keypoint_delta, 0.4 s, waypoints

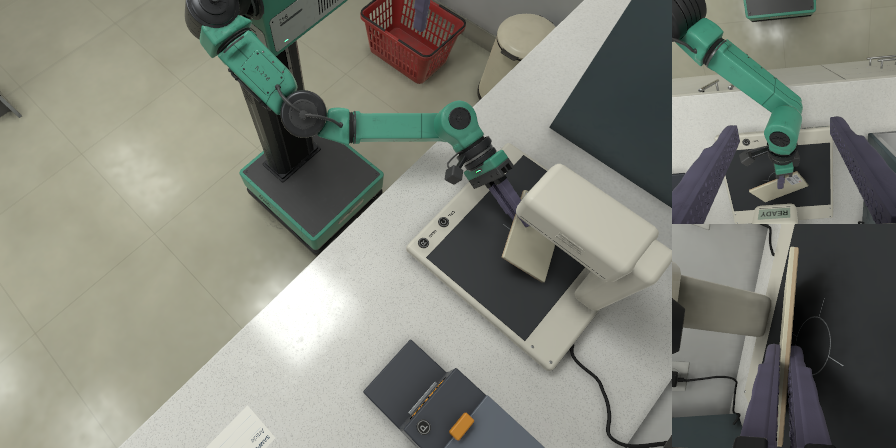R 316 796 346, 56 39 -73, -39 90 18, 7. L 134 503 580, 0 100 0, 70 0 71, 80. Camera 1777, -5 92 40, 100 5 0

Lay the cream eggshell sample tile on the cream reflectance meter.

R499500499497504502502493499 L498499502500501500500500500
